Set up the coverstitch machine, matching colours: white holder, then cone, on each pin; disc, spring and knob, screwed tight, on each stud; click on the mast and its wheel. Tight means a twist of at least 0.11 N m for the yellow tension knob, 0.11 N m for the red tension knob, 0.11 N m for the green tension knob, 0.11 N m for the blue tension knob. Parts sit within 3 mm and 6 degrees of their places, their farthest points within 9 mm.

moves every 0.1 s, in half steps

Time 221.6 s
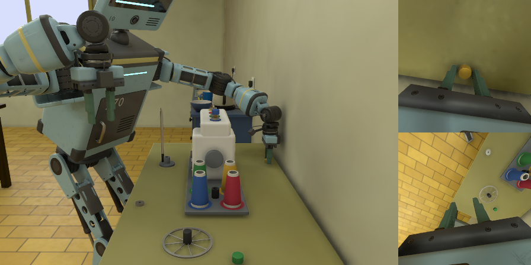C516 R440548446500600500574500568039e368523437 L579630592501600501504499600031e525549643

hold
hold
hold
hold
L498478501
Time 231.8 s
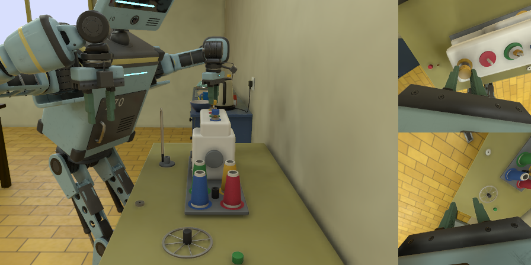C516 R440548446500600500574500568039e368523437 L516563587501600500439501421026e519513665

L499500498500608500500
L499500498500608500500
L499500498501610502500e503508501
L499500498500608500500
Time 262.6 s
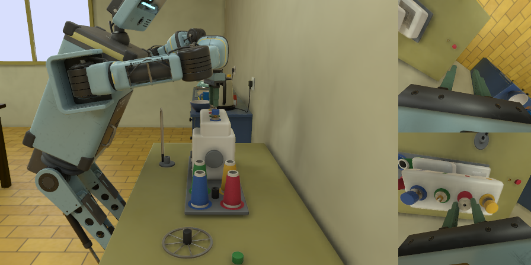C516 R513562573499600501465499594028e496516498 L498548665500600500455500589037e439521707

R500530500
R500530500
R500526500
R500516500
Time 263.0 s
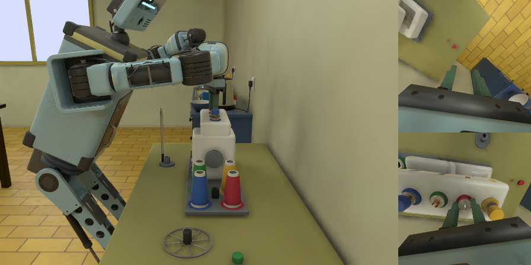C516 R513568574499600501465499594028e497520498 L498548665500600500455500589037e439521707

hold
hold
R500504500500500500512
hold
hold
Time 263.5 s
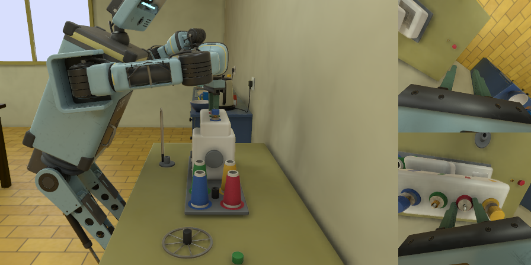C516 R513568574499600501465499594040e497520497 L498548665500600500455500589037e439521707

hold
R500488500
R500468500
R507450491500502500500
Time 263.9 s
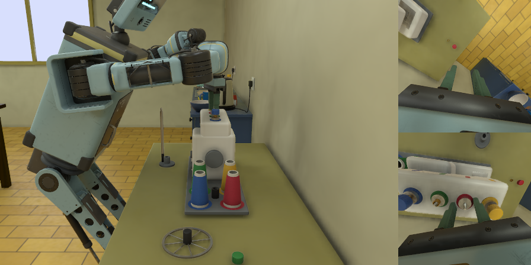C516 R513565573499600501465499594040e496519498 L498548665500600500455500589037e439521707

R521442475500508500503
R538456452500514500500
R553488429501518502500
R564514414501520502500
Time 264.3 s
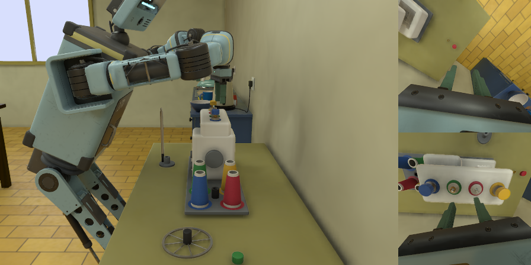C516 R521557564499600501474499597043e495515491 L497548665500600500455500589037e439521707

R561530411500518500500
R556534409499518498500
R546538406500520500500
R535538404500520500500e483518438
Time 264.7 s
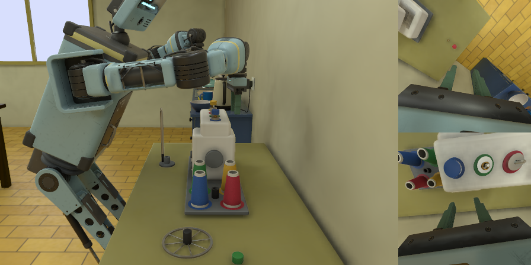C516 R532563547499600501486498599043e493520478 L498548665500600500455500589037e439521707

R525540399500520500500e477514432
R514538399500518500500
R504540396500518500500
R496540397500520500500
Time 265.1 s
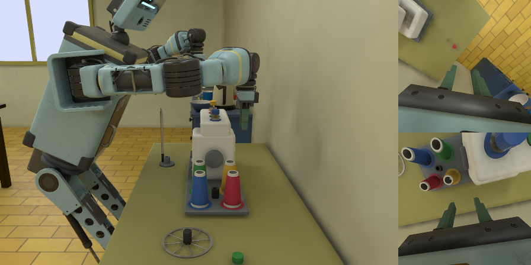C516 R537572522499600502503498600043e487524462 L498548665500600500455500589037e439521707

R490540397498520501500
R485538397498518501500
R484538399500518500500
R483538397500520500500
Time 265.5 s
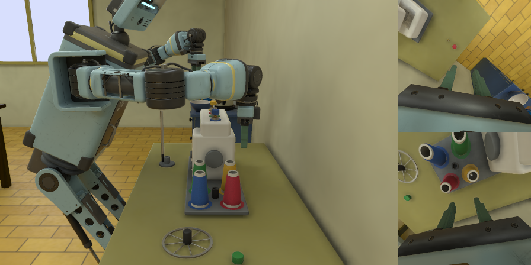C516 R536580502499600502516499599043e477529447 L498548665500600500455500589037e439521707

R482540398500520500500
R484538399500520500500
R483538397500518500500e447506455
R483538397500518500500
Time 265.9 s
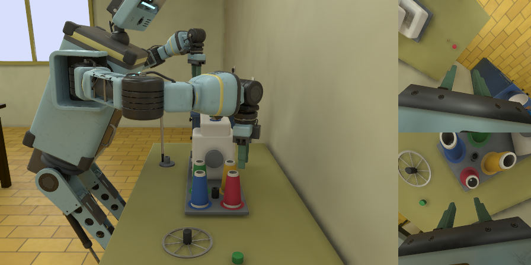C516 R532590477500600502532498595043e465532436 L498548665500600500455500589037e439521707

R482538398500520500500
R482540398500520500500
R483540396500520500500
R483540397498518501500
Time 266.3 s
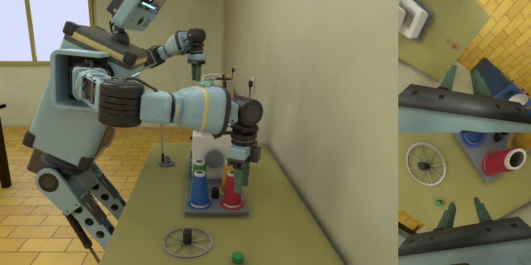C516 R528598454500600503546498589043e455534429 L498547665500600500455500589037e439521707

R484542399498518501500
R484546404500520500500
R482552406500520500500
R486556422497516499500
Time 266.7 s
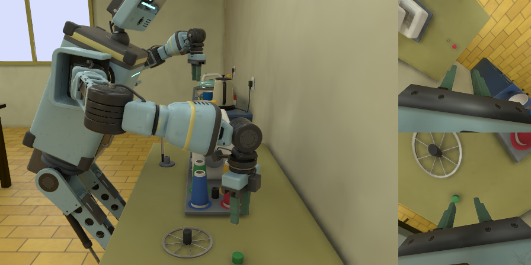C516 R525607436500600503557498582043e449537427 L498548665500600500455500589037e439521707

R491558446497514499500e501510502
R495552470500510500500
R500538489500504500500
R499524498
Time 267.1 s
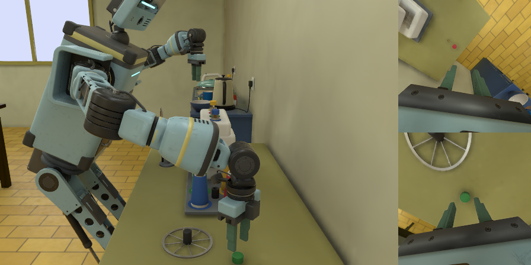C516 R524620425500600502564498577043e450540427 L498548665500600500455500589037e439521707

hold
hold
hold
hold
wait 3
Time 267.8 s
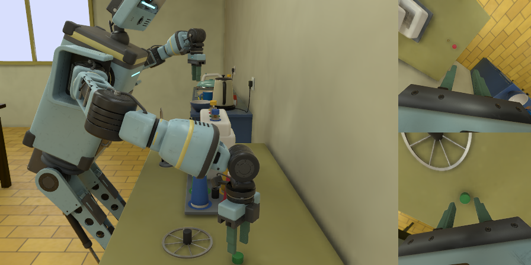C516 R524621425500600502564498577043e450540428 L498548665500600500455500589037e439521707

R501520502
R501540502
R501544502
R500530500
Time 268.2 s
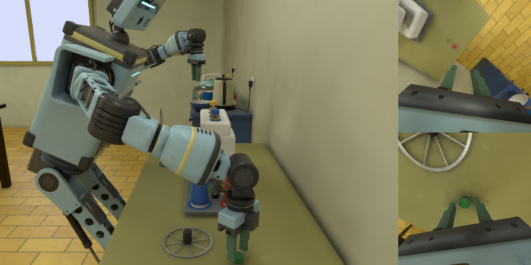C516 R524627426500600502564498577043e452543429 L498548665500600500455500589037e439521707

R500516500
hold
hold
R500500500
R500500500500500500460
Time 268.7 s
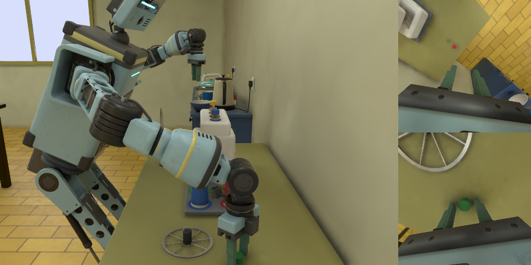C516 R524629426500600502564498577043e452544429 L498548665500600500455500589037e439521707

R500500500500500500460
R500500500500500500461
hold
hold
hold
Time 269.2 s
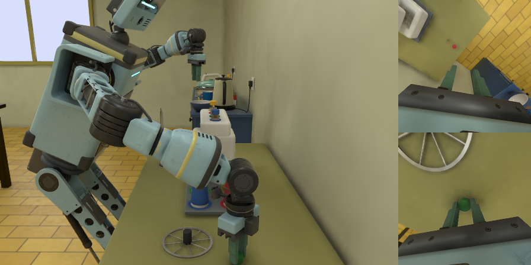C516 R524629426500600502564498577027e452544429 L498548665500600500455500589037e439521707

R499480503500498500500
R497458510500494500500
R491442529500488500500
R483438553500482500500
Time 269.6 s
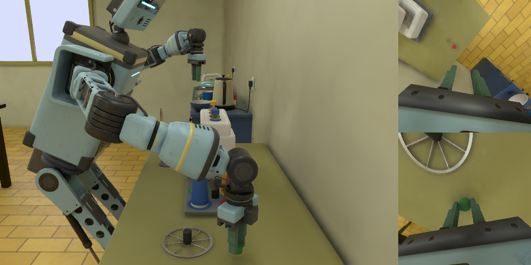C516 R523622428500600502560498580027e449541427 L498548665500600501455499589037e439521707

R478436572500478500500
R474436584501476502500
R473440589503476501500
R472444591503474501500
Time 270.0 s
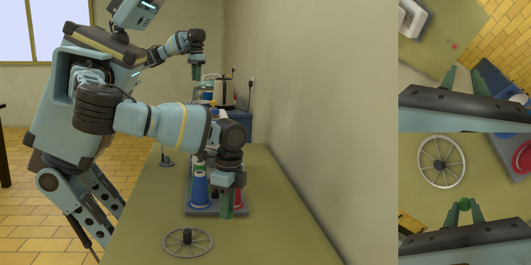C516 R517608446501600501545498589027e444536424 L498548665500600500455500589037e439521707

R472446591501474502500
R473446593500474500500e504482500
R473448593502476499500
R471448594503476501500
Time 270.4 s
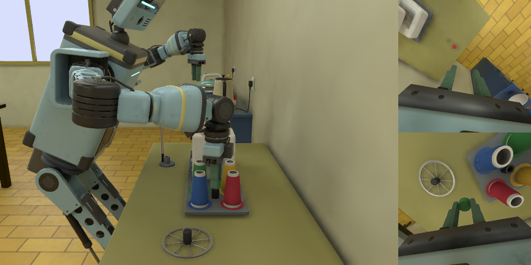C516 R511596465501600501527498596027e444533424 L498547665500600501455500589037e439521707

R471448594501474502500
R473448593501474502500
R473450595501476502500
R476448596500476500500e553480527
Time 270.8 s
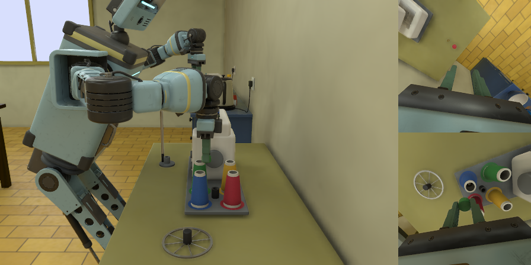C516 R504584486500600501508499600027e452531428 L498548665500600501455499589037e439521707

R480448595500474500500e559474534
R480448595501474502500e565476542
R482448596501476502500e567476548
R487446598502476499500e568470556
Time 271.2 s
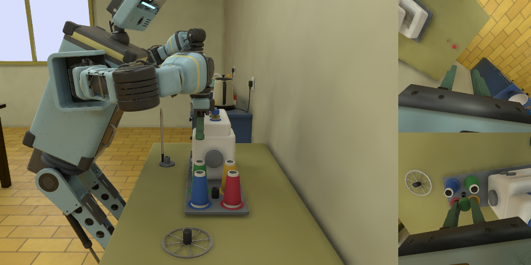C516 R499573506500600501489499599027e466525436 L498547665500600501455499589037e439521707

R493448596502474499500
R499448596500474500500
R507450595500476500500
R516450596500476500500
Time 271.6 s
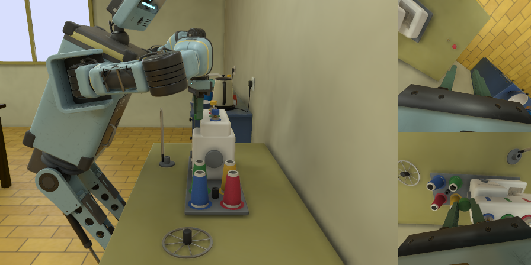C516 R499562527500600501470499596027e480519452 L498548665500600501455499589037e439521707

R530452593500474500500e551464592
R544456590502474499500
R553464587502476499500
R555474584499476498500
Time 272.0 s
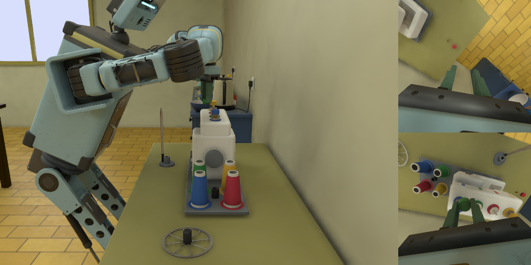C516 R507552548499600501453498588027e490513473 L497548665500600501455499589037e439521707

R543502565499480498500
R531528544499484498500
R516536520502490499500
R506528504
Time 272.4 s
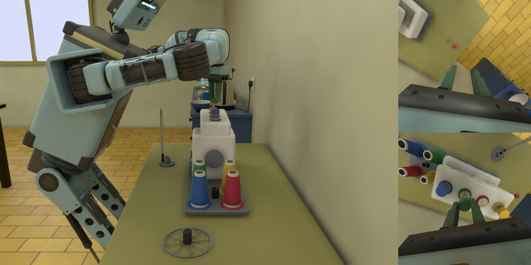C516 R514555558499600501442499582027e494515484 L498548665500600501455499589037e439521707

R499518498
hold
hold
hold
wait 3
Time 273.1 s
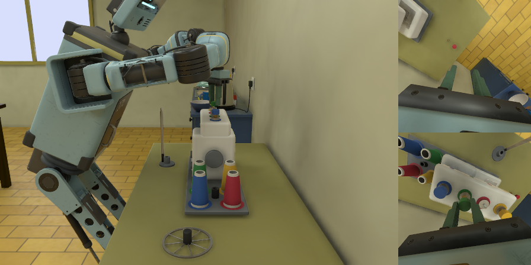C516 R514557558499600501442498581027e494516483 L498548665500600500455500589037e439521707

R501506502
R503512501
R502516499
R500516500
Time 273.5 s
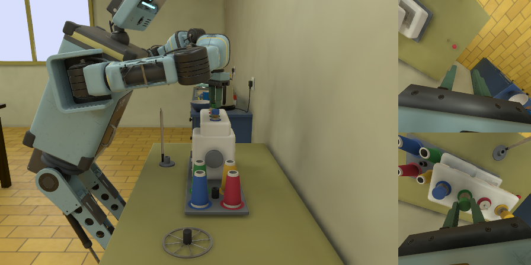C516 R514560558499600501442498582027e494517483 L498548665500600500455500589037e439521707

R498516501
R500514500
R502512499
hold
hold
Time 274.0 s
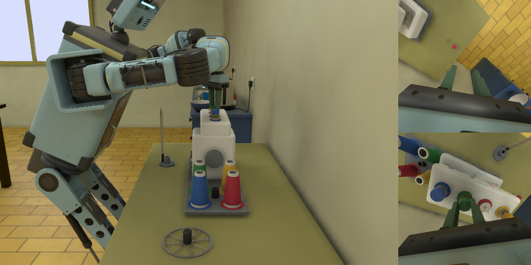C516 R514561558499600501442498582027e494518483 L497547665500600500455500589037e439521707

R502506499500544500500e499488503
R502506499500588500500
R502506499500606500500
R502506499500608500500
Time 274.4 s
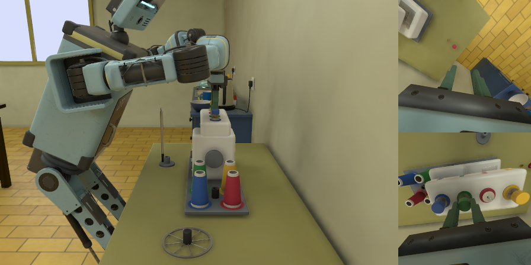C516 R514561558499600501500499600027e494516483 L497548665500600500455500589037e439521707

R502506499500608500500
R504506499500608500500e497486499
R504506499500608500500
R503506497500608500500
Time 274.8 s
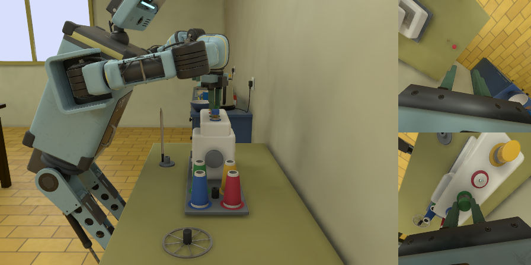C516 R514561559499600501572500570027e493513483 L497548665500600500455500589037e439521707

R503506497500608500500
R503506497500610500500e497488497
R503506497500608500500
R501506497500608500500
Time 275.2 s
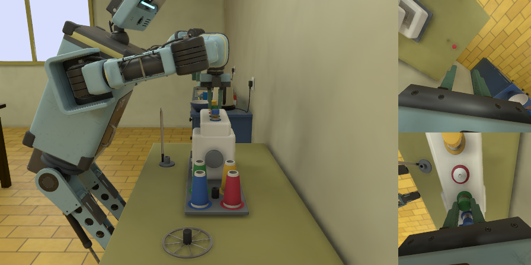C516 R514562559500600501600500497027e493511483 L497548665500600500455500589037e439521707

R501506497500610500500e494484496
R500506496501610502500
R500506496501608502500
R500506496500608500500e494480502
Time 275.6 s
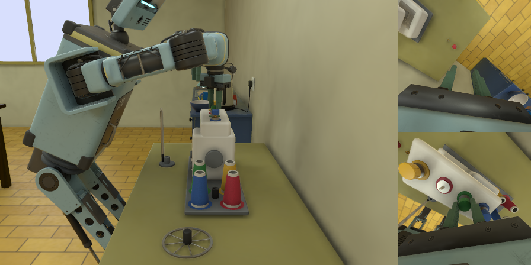C516 R514562559500600501567501426027e492507483 L497548665500600500455500589037e439520707

R500506496501608502500
R500506496501606502500
R500506496500608500500
R500506496501610502500
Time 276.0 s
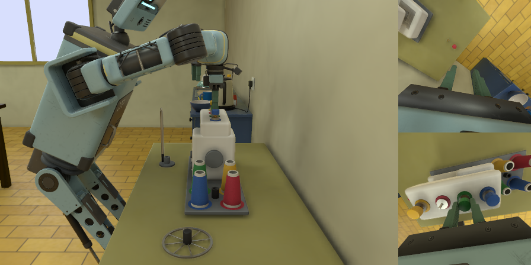C516 R514562559500600501493501400027e491503484 L497547665500600500455500589037e439521707

R501506497501608502500e493478505
R501504497500608500500
R501504497500610500500
R501504497500608500500
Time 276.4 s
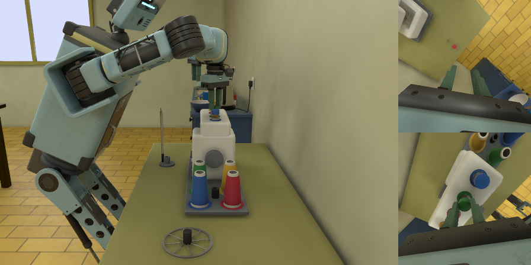C516 R514562559499600501424500436027e489498485 L497548665500600500455500589037e439521707

R501504497500608500500
R501504497500600500512e489474506
R501504497500562500500
R501504497500524500500
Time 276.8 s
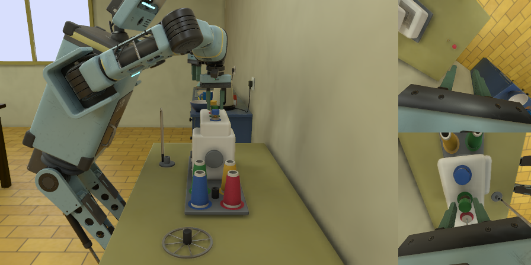C516 R514562558499600500401499488039e488494486 L498548665500600500455500589037e439521707

hold
hold
hold
R500500500500456500500
R500500500500412500500
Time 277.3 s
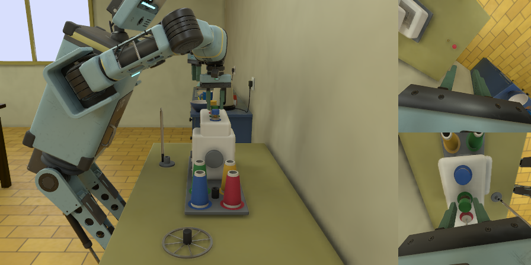C516 R514562558499600501403500476039e488495486 L497547665500600500455500589037e439521707

R500500500500394500500
R500500500500392500500
R501500502500394500500
R500500500500394500500
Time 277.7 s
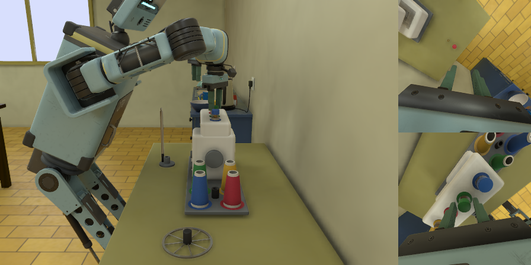C516 R514562558499600501442500419039e490501484 L498547665500600500455500589037e439521707

R500500500500394500500e505516496
R500500500500394500500
R500500500500392500500
R500500500500394500500
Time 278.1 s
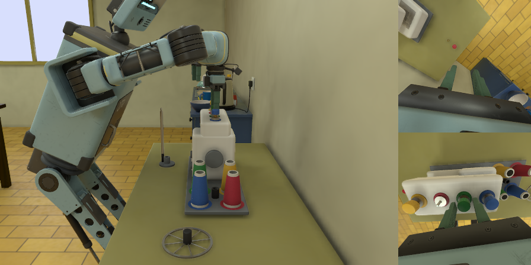C516 R514562558499600501527501404039e491505483 L497548665500600500455500589037e439521707

R500500500500394500500
R500500500500394500500e504514499
R500502500500392500500
R501500502502394499500
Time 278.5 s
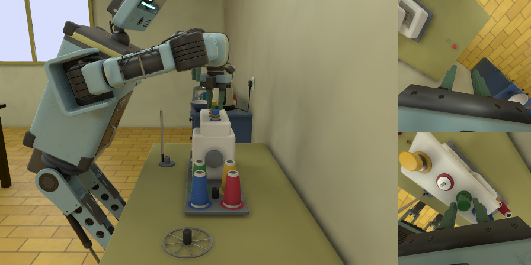C516 R514562558499600500583501444039e492509483 L498548665500600500455500589037e439521707

R500500500500394500500
R500500500500394500500
R501502502500394500500e502510499
R500500500500392500500
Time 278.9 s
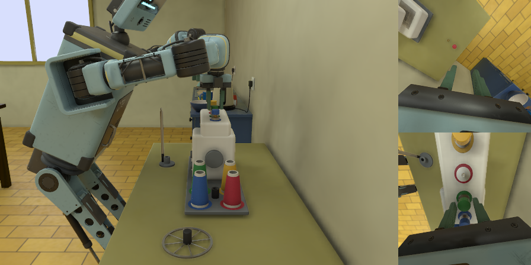C516 R514562558499600501595501530039e493512483 L498547665500600500455500589037e439521707

R498500501500394500500
R498502501500394500500
R500500500500394500500
R500500500500394500500
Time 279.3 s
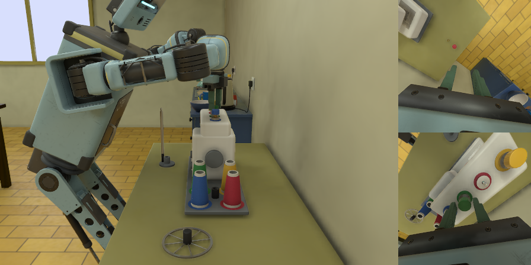C516 R514562558499600501554500584039e494515483 L498548665500600501455499589037e439521707

R500500500500392500500
R500500500499394498500e501502502
R500500500500394500500
R500500500500394500500
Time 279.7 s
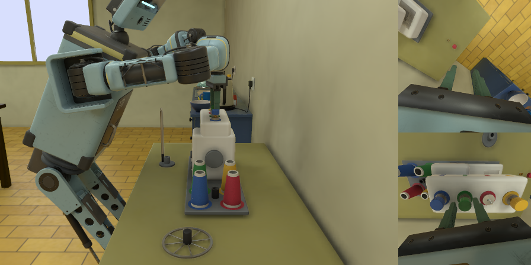C516 R514562558499600501467499594039e494517483 L498547665500600500455500589037e439521707

R500502500500394500500
R500500500500402500500
R500500500500436500500
hold
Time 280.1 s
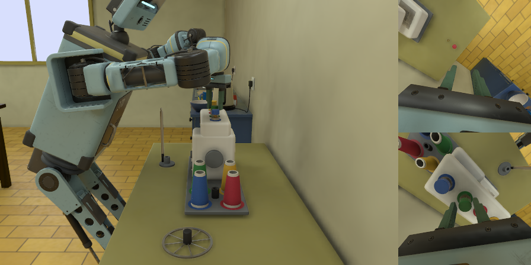C516 R514562558499600501416499554039e494519483 L498548665500600500455500589037e439521707

hold
R500500500500500500462
hold
hold
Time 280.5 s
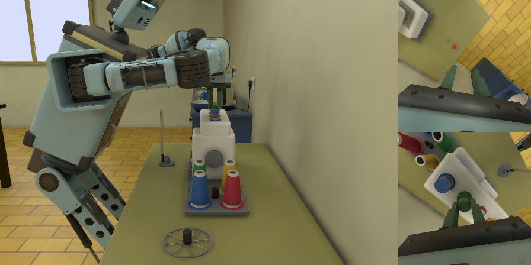C516 R514562558499600501415498552028e494520483 L497548665500600500455500589037e439521707

hold
R502500499500508500500
R502500499500546500500
R502500499500586500500
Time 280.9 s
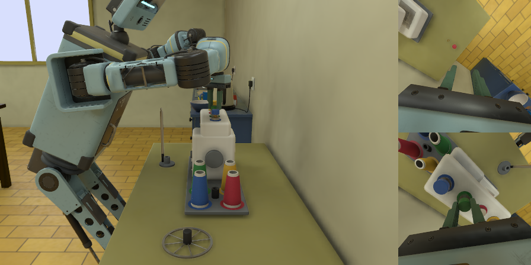C516 R514562558499600501423498564027e494519483 L497547665500600500455500589037e439521707

R502500499500606500500e498482501
R502500499500610500500
R502500499500612500500
R502500499500612500500
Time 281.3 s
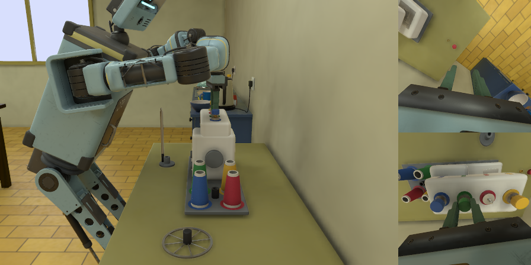C516 R514562558499600501481499598027e494517483 L497548665500600500455500589037e439521707

R502500499500610500500
R502500499500610500500e497486497
R501500497500610500500
R501500497501610502500
